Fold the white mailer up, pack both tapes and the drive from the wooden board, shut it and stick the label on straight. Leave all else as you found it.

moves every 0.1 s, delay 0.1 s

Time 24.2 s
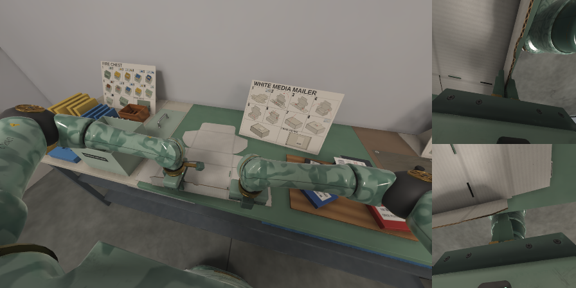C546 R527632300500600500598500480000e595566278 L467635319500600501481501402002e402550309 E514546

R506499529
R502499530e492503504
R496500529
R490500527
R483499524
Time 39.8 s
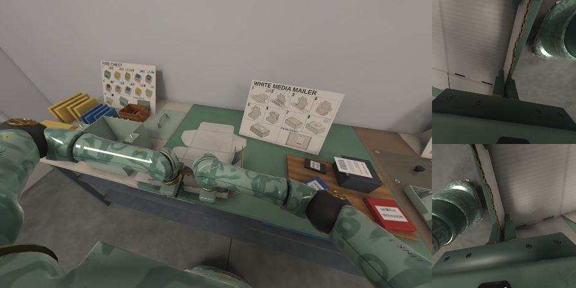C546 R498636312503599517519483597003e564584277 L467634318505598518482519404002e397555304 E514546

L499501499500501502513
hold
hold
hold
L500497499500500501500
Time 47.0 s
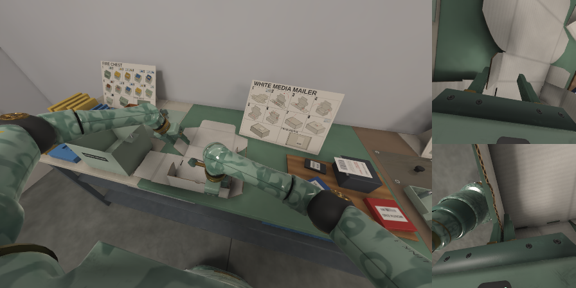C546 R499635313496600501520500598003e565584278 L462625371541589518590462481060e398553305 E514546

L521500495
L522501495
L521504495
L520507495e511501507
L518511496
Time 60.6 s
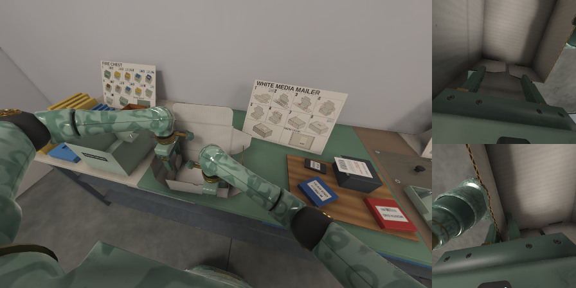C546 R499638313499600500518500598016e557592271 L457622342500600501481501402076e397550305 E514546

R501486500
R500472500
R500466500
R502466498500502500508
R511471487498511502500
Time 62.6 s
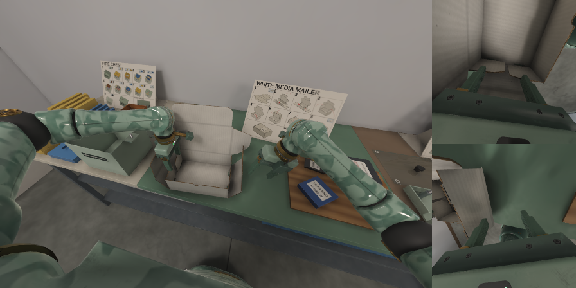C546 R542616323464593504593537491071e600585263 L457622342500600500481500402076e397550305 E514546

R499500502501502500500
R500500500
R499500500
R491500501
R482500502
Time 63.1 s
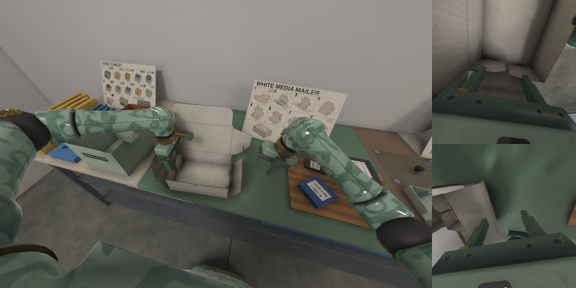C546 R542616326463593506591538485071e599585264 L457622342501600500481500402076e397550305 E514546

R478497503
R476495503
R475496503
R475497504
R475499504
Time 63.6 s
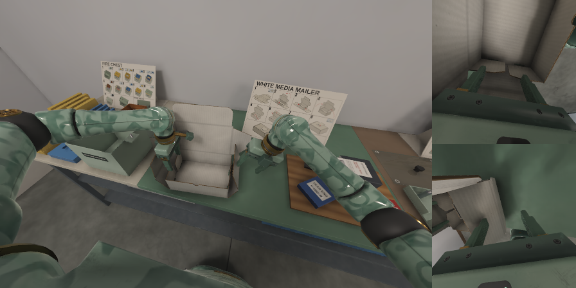C546 R530615328463593506592537485071e592585269 L457622342501600500481500402076e397550305 E514546

R475502504e480504507
R476506504
R476509503
R480513503
R484517502500500500496
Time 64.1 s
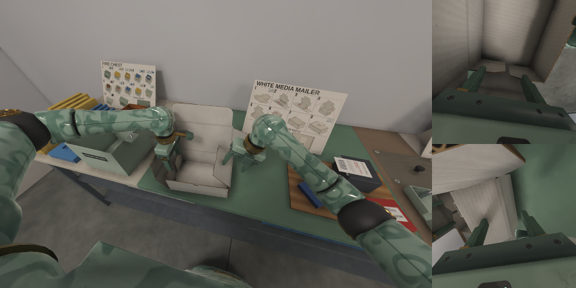C546 R517617330463593506592537485071e581586273 L457622342501600500481500402076e397550305 E514546

R488520502
R490522501501500499493
R490523501500500494500
R493524501498500488485
R498523501498500485500
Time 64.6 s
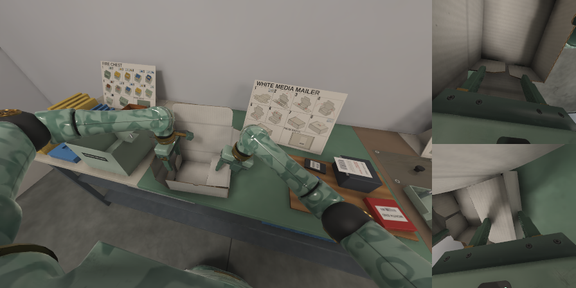C546 R510628331467594505593534485060e573589273 L457622342500600500481500402076e397550305 E514546

R503525499497500484490 L500501500
R507519499497500483486 L499486500
R508510499498500483474 L499468499
R510501498499500489500 L500458495
R513498497500500495490 L500457493
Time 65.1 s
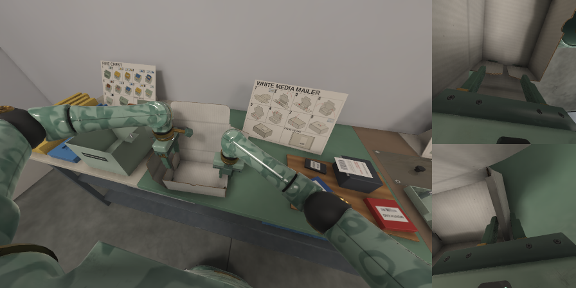C546 R512637331496600500599504485025e563584277 L457616342500600500481500402075e396547305 E514546

R511496498500500498490 L499458492
R505496500500500498490 L499460491
R501496500500500498490 L498474493
R500498499500500499492 L499490497
R500500500500500499492
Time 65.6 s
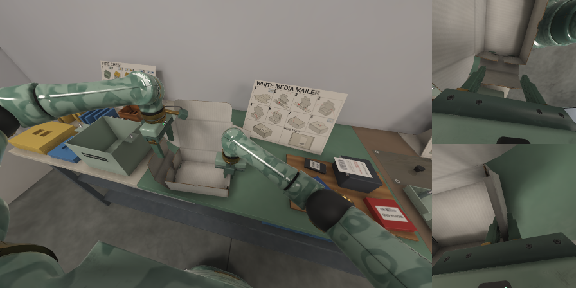C546 R515635331499600500599501485015e565584278 L456596337501600500481501402075e393538303 E514546

R500500500500500499493
R500499500500500500495
R500499499500500500495
R500499499500500500495
hold
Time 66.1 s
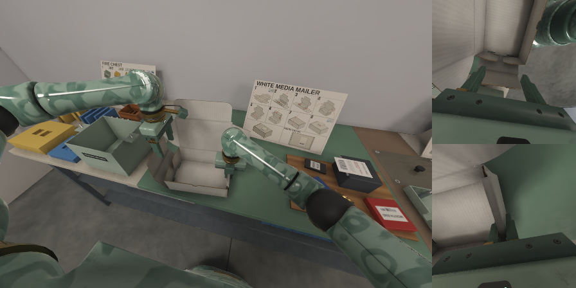C546 R516635330500600500599500485010e565584278 L456595337500600500481500402075e393538303 E514546

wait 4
L501499499
R500499499
hold
hold
R500503500500500500507 L500500501498493499500
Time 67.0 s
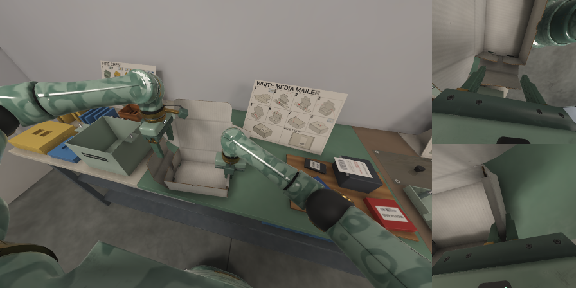C546 R515635330500600500599500485009e565584278 L457595337500600500481500402075e393538303 E514546

R500506500 L501501503497486498500
R499507499 L501501504496484498500
R500509499500500500500 L501500504496484498500e503494502
R500513499 L501500505496483498500e503496502
R500515499500500500507 L501501506496483498500e501499501
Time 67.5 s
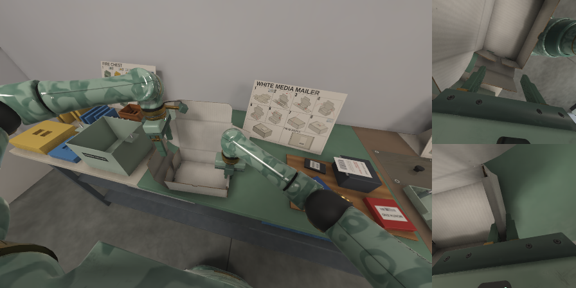C546 R515637331500600500599500485010e565584278 L457596339504600495504495400075e394537304 E514546

L501502506496484497500
L502501505497484497497
R500502499 L502500505497484498500
R502498499 L501500505496484498500
R511498499500501500500 L501500505496484497500
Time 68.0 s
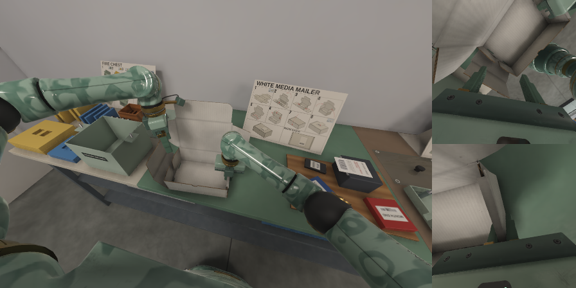C546 R515639330500600500599500485009e564585277 L458596342511599490534487407072e394537304 E514546

R521498499 L502500504496483497500
R525499499500502501500 L502500504497483498500
R526499499 L502500504497484498500
R526499499500502500500 L501501505496484498500
R525499499500502500500 L501501505496484497500
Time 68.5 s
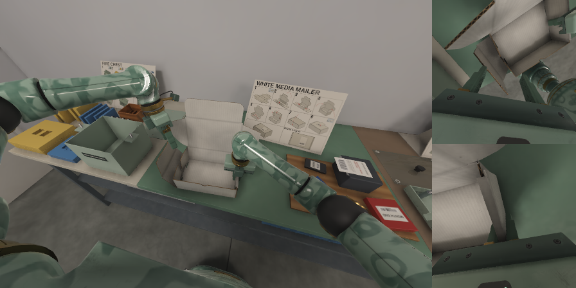C546 R526639330500600500598500482010e573586275 L459596344519597488560478423072e394537303 E514546

R525500499500502500500 L502500505496484497500
R526500499500502500500 L502500504496484498500
R526499499 L502500504497484498500
R525499499500502500500 L501500505497484498500
R525500499e514502492 L501501505496484497500
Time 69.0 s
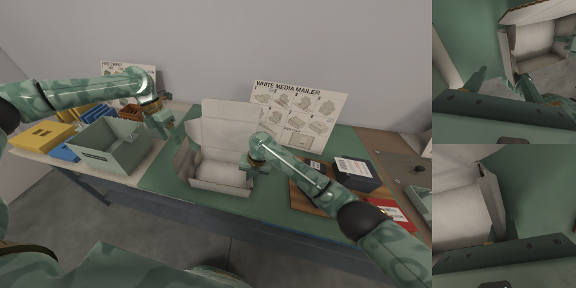C546 R540639330500600500598500479010e583586271 L459597347528595488579470447072e393537303 E514546

R526500499500502500500e514502491 L502501505496483497497
R526499499 L501500506496483498500
R524499499500502501500 L502501506497485498500
R515499499 L506512504498491498500
L510523502
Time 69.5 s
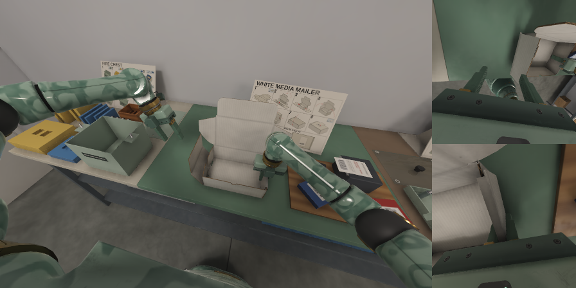C546 R554639329500600500597500476010e591587267 L460598351536593491590463476069e392538303 E514546

L512527502
L512527502501500500500
R500500500500500500500 L513527502
L511525502e512508508
L507516501
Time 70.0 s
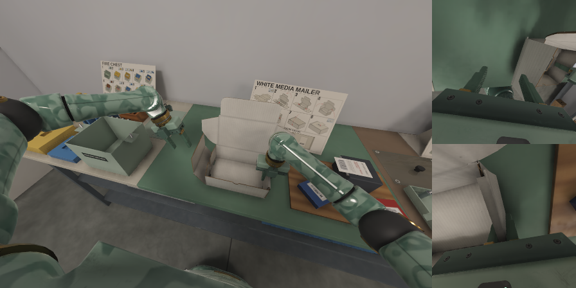C546 R555639329500600500597500475010e592587267 L467612352536593491590462479069e398544306 E514546

hold
R499499499
hold
hold
hold
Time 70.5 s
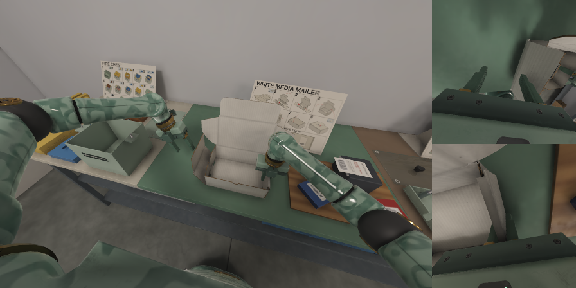C546 R555639329500600500597500475010e592587267 L468616353537593491590462478069e400545308 E514546

R500499499500500500490 L508500497
L517499494
L523496493
L524494493
R500499500 L524495493
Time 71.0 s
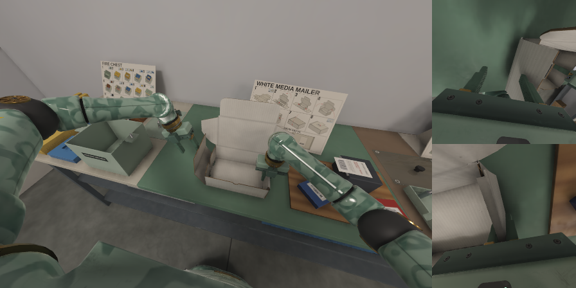C546 R555639329501600500597499475009e592587267 L476615351536593491590463478069e402545309 E514546

L525497493
L525499493500501500500
L525502493
L524506494
L523509494
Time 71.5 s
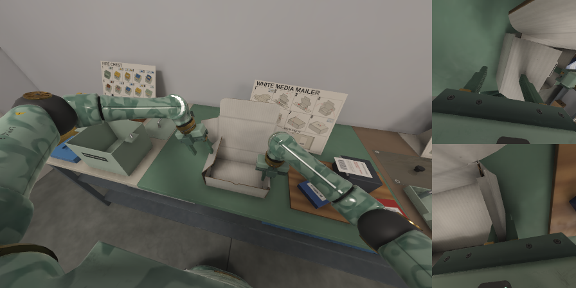C546 R555639329501600500597499476009e592586267 L490615347536593491590463478070e410545314 E514546

L520512494
L517516495500500500497
L513519496
L510522496501500502493
L509524496502500507500
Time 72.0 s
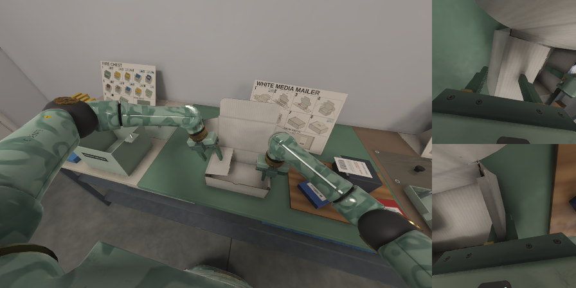C546 R555639329501600500597499475009e592587267 L499623345536593491590463478060e418550316 E514546

R500499500500500501500 L506524497503500512484e529499508
R500499500 L501524499504500515500
R499499500500500502519 L497525500504500516485
L493519501504500516500
R497495500500500501500 L494511501504501515479
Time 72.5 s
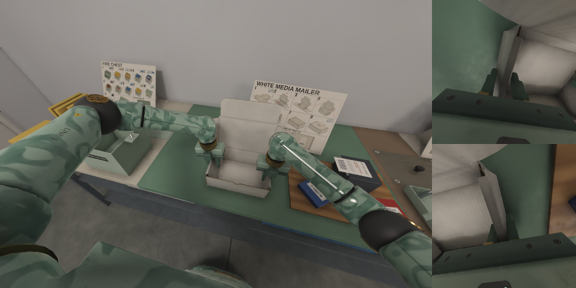C546 R555639329500600500597500475026e592587267 L499635345512599497596488477030e432550320 E514546

R499477500 L490500503503500510500
R499458499 L489496502501500504492
R499449499 L492494502500500501495
R499451499 L497494501500500500495
R500470499 L500495500
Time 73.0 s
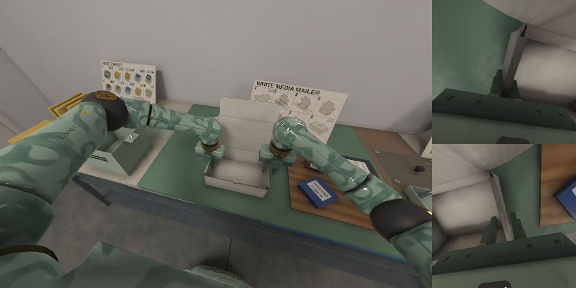C546 R555621329500600501597500475028e596580270 L495635346499600500597500476009e437548320 E514546

R501489500
R500498500
R499499500499500500472
R500500499
hold
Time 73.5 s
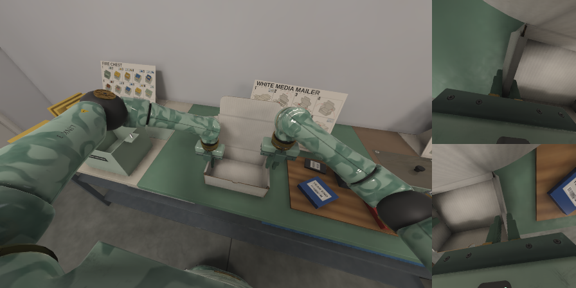C546 R554616330500600500597500475000e597575272 L495634346499600500597501476008e436547320 E514546

hold
hold
hold
R499500500 L500503499500500499507
R499502500 L500506499
R499503500 L500507500
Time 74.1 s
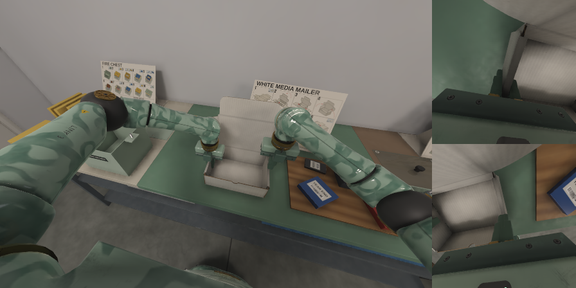C546 R554617330500600500597500475000e597575273 L495635346500600500597500476009e436547320 E514546

R499502500 L500507500
R499502500 L500509499
R499502500 L500512499
R499503501
R499503501 L499508499499500500513
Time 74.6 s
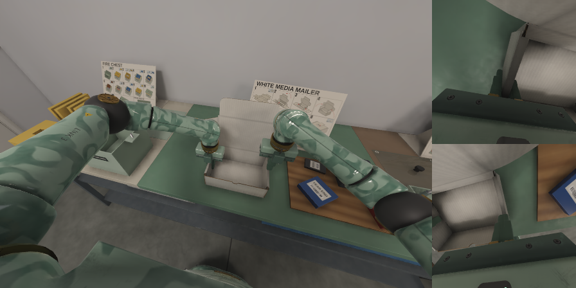C546 R554618330500600500597500475000e597576273 L496638346500600501597500476009e437549321 E514546

R499502501
R499503501 L499503499
R499505500 L500477500
R499507499 L500455499
R499508498e496509496 L500446499
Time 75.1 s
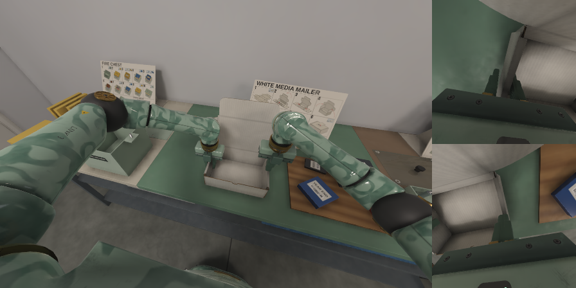C546 R553620330500600500597500475000e596577272 L495633346500600500597500476022e436548320 E514546

R500508499 L500449500
L500468500
R501505500 L500489500
hold
hold
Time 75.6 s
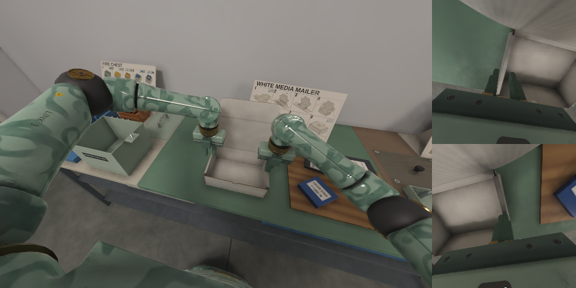C546 R553622330500600500597500475000e595579272 L495616346500600500597500476022e432536321 E514546

hold
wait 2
L500500501
hold
hold
R500508500 L500500500500500500478
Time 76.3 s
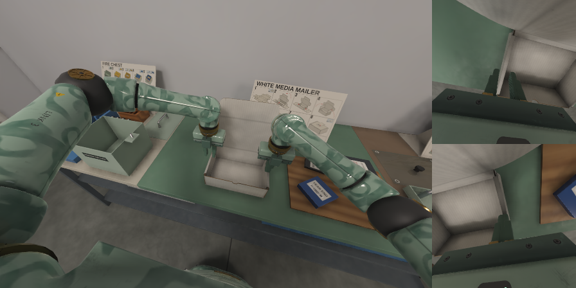C546 R553622330500600500597500475000e595579272 L495616346500600500597500476022e433536321 E514546

R500510500
R501513500 L501501501
R501516500 L501503501
R501518500 L501504502
R502520500 L501504502
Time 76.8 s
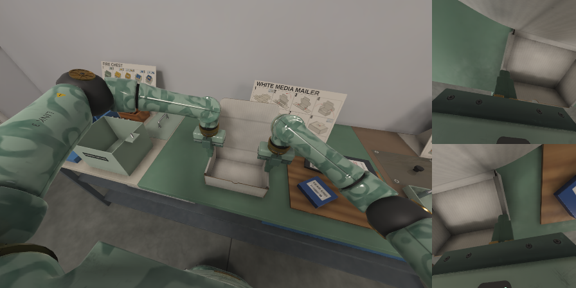C546 R553622331500600500597500476000e594579273 L496616346500600500597500476000e433537321 E514546

R502521500 L502503503
L502503503
L502503503
R501502503500500500510 L501501503
R501502503500500500505
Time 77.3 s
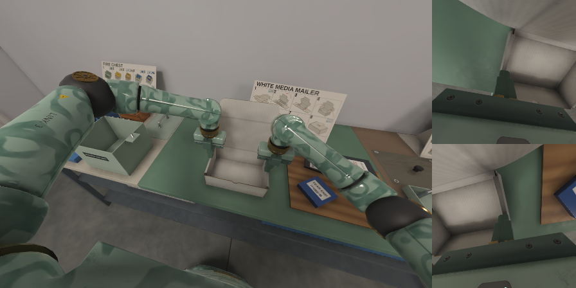C546 R553622331500600500597500476000e594579273 L496618347500600500597500476000e434538322 E514546

hold
hold
hold
hold
hold
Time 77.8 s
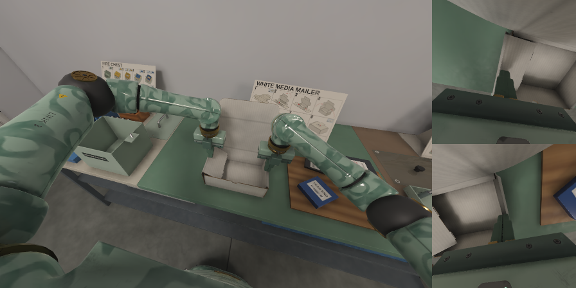C546 R553622331500600500597500475000e594579272 L496617346500600500597500476000e433537321 E514546

hold
hold
R506489495500508500500 L500504499
R514477491499516500509 L500508499
R524478487500519500500 L500509499
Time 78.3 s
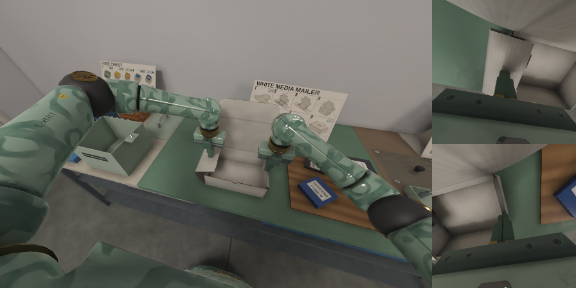C546 R554621330500600500596500471000e596578271 L496618346500600500597500476000e433538320 E514546

R531487484500519500540 L499509499
R534493482499519501540e528494480 L499506499
R534497483499519501540e526497478
R535500484499519500540e525496477
R536500486499519500540e523495477
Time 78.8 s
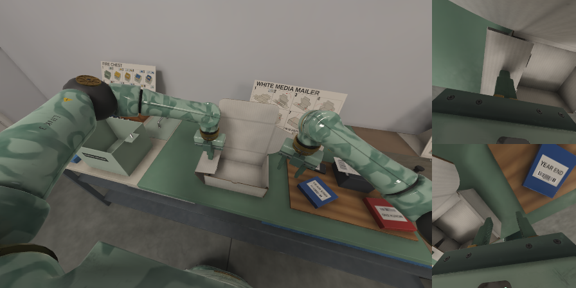C546 R570614322499600501579501439066e611572263 L496621346501600500597500476000e433540321 E514546

R536500489500519500521
R536500491500519500500
R537503495500519500500
R537509497499518500500
R536518496499514500500
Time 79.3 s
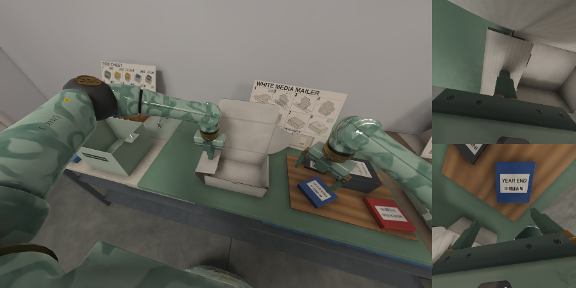C546 R590615317499600501552501415110e621570252 L496621346501600500597499476000e433540321 E514546

R532523496500510500500
R519516497500505499500
R506505499
R500500500
hold
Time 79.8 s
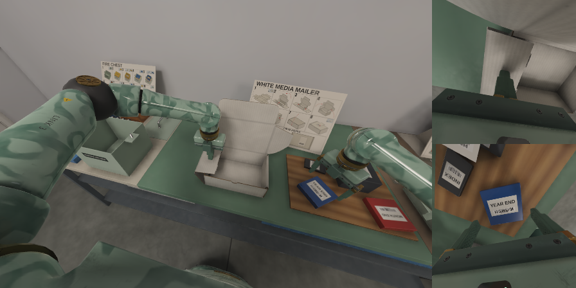C546 R603623315500600500538500408110e624571246 L496621346501600500597499476000e433540321 E514546

hold
hold
hold
R499500501
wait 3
R483486505500488500464 L499496499499500498510
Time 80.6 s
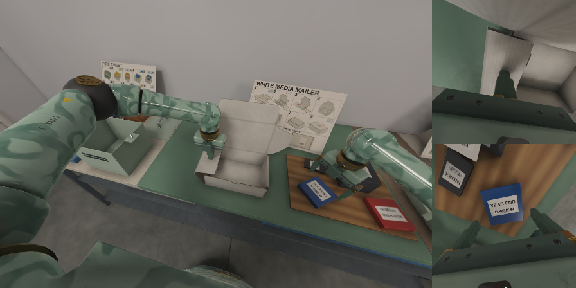C546 R603623315500600500538500408110e624572246 L496621346501600500597499476000e433540321 E514546

R466473509500475500460e491497520 L500489499499500495525
R455475512500469500460 L500485500498500492500
R452485514500469500460 L499487499497500489522
R451493516500470499460 L496494500497500488500
R450498516500470499462 L494501501497500488521
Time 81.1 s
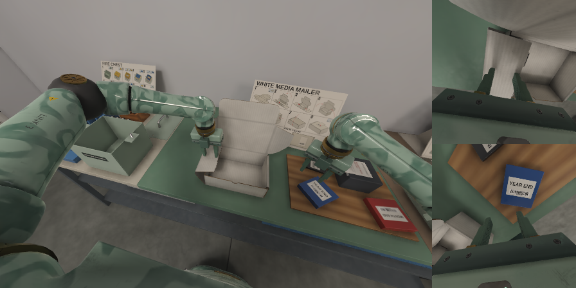C546 R585613320500600500573500431038e618570256 L496616346512599497596488476047e426539319 E514546

R449500516501470500500e467509527 L493505502497500488500
R451503515501472500500e464511524 L493507501497500488500
R455513513500483500500e464513520 L494507501497500487500
R461521512500494500500 L495507501497500487500
R477519507 L494507501497500488500
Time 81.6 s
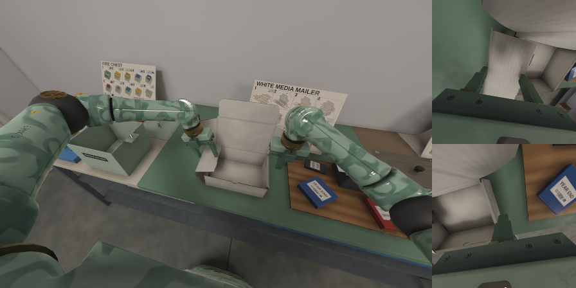C546 R559616329500600500597499474000e600575271 L492618347534594491591465477068e414547315 E514546

R493512502 L495506501497500489503
R500508499501501501500 L497504500498500493500
R501507499
hold
hold
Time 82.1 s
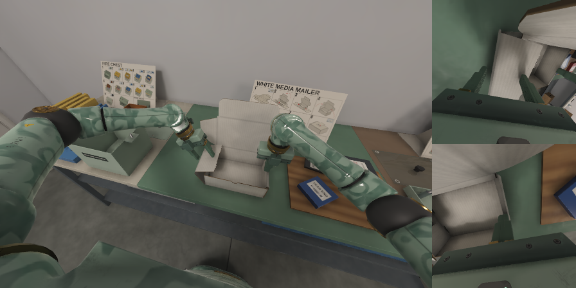C546 R553622331500600500597500475000e594579272 L490621347548587488584450479071e409553312 E514546

hold
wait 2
L503501499500500500488
L505503498
L510504497501500502500
L514504497501500505500
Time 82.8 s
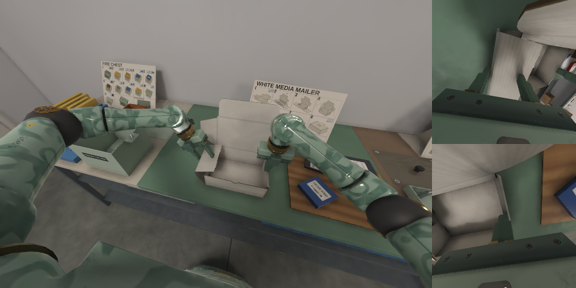C546 R553622331500600500597500475000e594579272 L491622347548587488584450479059e409553312 E514546

L515505497501500506500
L515506496502500506500
L514508496502500506500
L513511496502500506500
L508516498502500510500
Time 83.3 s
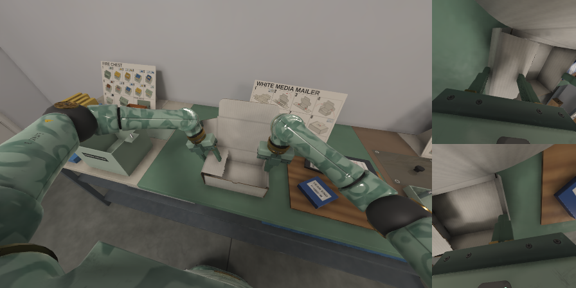C546 R553622331500600500597500475000e594579272 L499625345539592490589460478059e418552316 E514546

L502521500503500513485
L497521501504500514500
R501502500 L494518501504500515479e524495505
R500491500 L495513501503500513500e522494504
R500481499 L496506501503500510493
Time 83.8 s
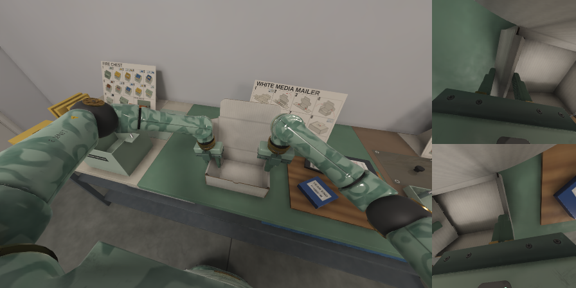C546 R553622331500600500597500475000e594579272 L499635345517599496596483476037e431551320 E514546

R500484499 L495502501503500509500
L494500501502500509480
L493497502501500506500
L492494502501500502495
L493494500500500500495
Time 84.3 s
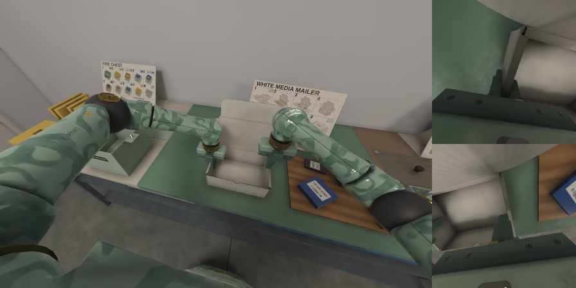C546 R553617331500600500597500475000e595576273 L497636346500600500597500476011e437549320 E514546

L497494500500500500495
hold
hold
L500499499
hold
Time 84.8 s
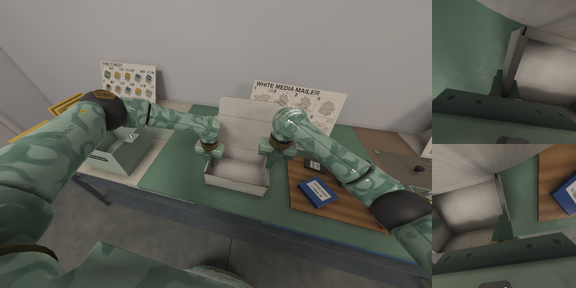C546 R553617331500600500597500475000e595575273 L495634346499600500597501476008e436547320 E514546

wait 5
L500499499
hold
hold
L499502499500500499507
L500506499
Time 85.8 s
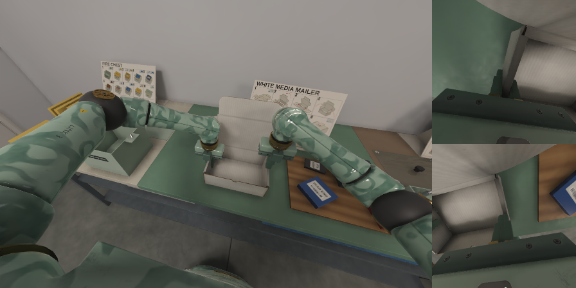C546 R553617331500600500597500475000e595576273 L495634346500600500597500476008e436547320 E514546

L500508499
L500507500
L500507500
L500509499
hold
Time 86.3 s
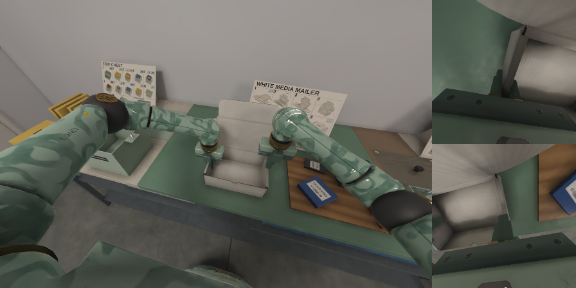C546 R553617331500600501597500475000e595576274 L495637347500600500597500476009e436549321 E514546

hold
hold
hold
L500507499499500500511
hold
hold
